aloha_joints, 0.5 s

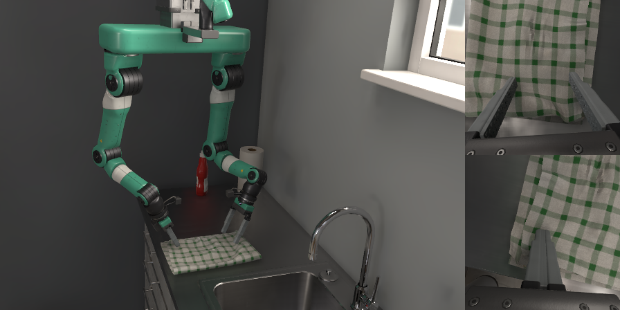R joints -23 -26 101 -153 66 -75, 109 -45 18, 1 45 -89, 100 -2 0, 0. L joints 15 -15 102 -156 93 -103, 180 146 46, 1 -42 -91, -100 -3 1, 80. Torso joints 529. Base. Camera 1565 -688 927, -81 48 -33, 49 87 6
[0.259, -0.268, 1.784, -2.725, 1.621, -1.800, 1.00, -0.402, -0.455, 1.766, -2.674, 1.151, -1.308, 0.00, 0.529, 0.000, 0.000, 0.000]

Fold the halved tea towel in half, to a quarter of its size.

[0.388, -0.244, 1.806, -2.742, 1.723, -1.921, 0.52, -0.406, -0.454, 1.760, -2.675, 1.148, -1.305, 0.00, 0.529, 0.000, 0.000, 0.000]
